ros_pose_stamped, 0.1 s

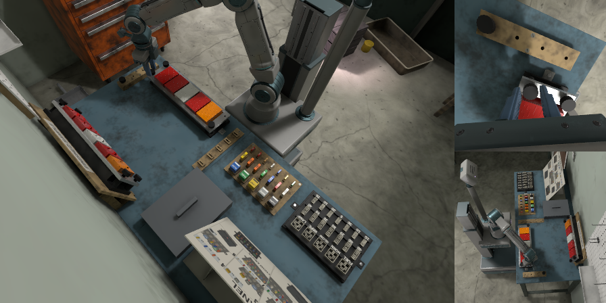R 350 -380 79, -1 0 -100, -89 -45 1, 31. Base. Camera 713 376 873, -36 -30 -88, -71 70 5
pose: {position: {x: 0.3504, y: -0.3804, z: 0.0786}, orientation: {x: 0.853, y: -0.523, z: -0.002, w: 0.003}}
gripper: {position: 0.0306}
base: {forward: 0.0000, left: 0.0000, turn_left: 0.000}

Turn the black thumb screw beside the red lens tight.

pose: {position: {x: 0.3501, y: -0.3807, z: 0.0783}, orientation: {x: 0.854, y: -0.521, z: -0.002, w: 0.003}}
